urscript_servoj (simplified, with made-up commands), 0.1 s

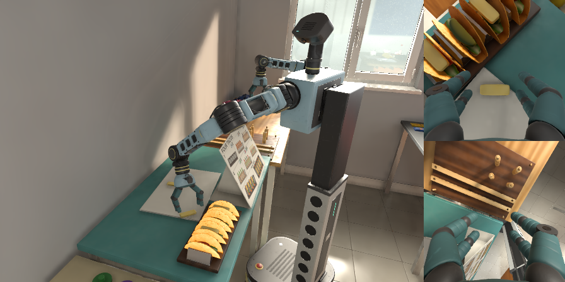R joints 91 52 -81 108 -86 99 8, 454 -199 1147, 0 0 -100, -67 -74 0, 53, tips 19 -35 131, 19 35 131, -19 35 131, -19 -35 131. L joints 54 93 -95 90 -99 74 70, 220 588 905, -42 15 -90, 37 93 -1, 79, tips 19 48 131, 19 -47 131, -19 -48 131, -19 47 131. Torso joints 823. Base. Camera -494 1212 1629, 62 -66 -42, -72 -69 1
right: servoj([1.5855, 0.9048, -1.4125, 1.8792, -1.5084, 1.7246, 0.1431])
right: rq_move(133)
right: set_thumb([0.019, -0.035, 0.131])
right: set_index([0.019, 0.035, 0.131])
right: set_middle([-0.019, 0.035, 0.131])
right: set_ring([-0.019, -0.035, 0.131])
left: servoj([0.9492, 1.6185, -1.6605, 1.5725, -1.7238, 1.2884, 1.2249])
left: rq_move(75)
left: set_thumb([0.019, 0.048, 0.131])
left: set_index([0.019, -0.047, 0.131])
left: set_middle([-0.019, -0.048, 0.131])
left: set_ring([-0.019, 0.047, 0.131])
set_torso([0.823])
set_base([0.000, 0.000, 0.0000])

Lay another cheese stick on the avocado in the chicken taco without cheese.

right: servoj([1.5855, 0.9056, -1.4124, 1.8804, -1.5082, 1.7248, 0.1436])
left: servoj([0.9054, 1.5503, -1.6935, 1.5062, -1.7202, 1.2086, 1.2395])
left: rq_move(74)
left: set_index([0.019, -0.048, 0.131])
left: set_ring([-0.019, 0.048, 0.131])
set_base([0.000, 0.000, 0.0001])
